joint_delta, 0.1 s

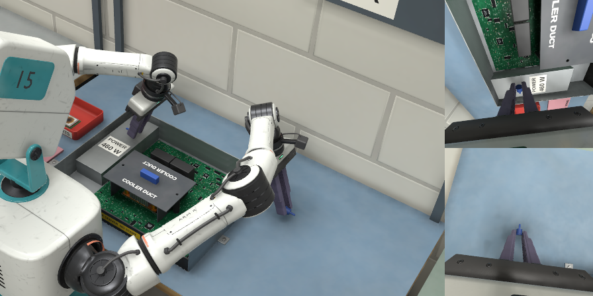R joints 113 25 -125 64 -78 89 -60, 587 -320 19, 1 -35 -94, -100 -2 0, 17. L joints 111 6 -108 63 -76 103 -36, 534 117 63, -1 35 -94, -100 -3 0, 17. Torso joints 215. Base. Camera -529 -819 1265, 64 40 -66, 58 -81 7

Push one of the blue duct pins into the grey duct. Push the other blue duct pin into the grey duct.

R518528534478539518456483 L509544532523520479495483 B500500500
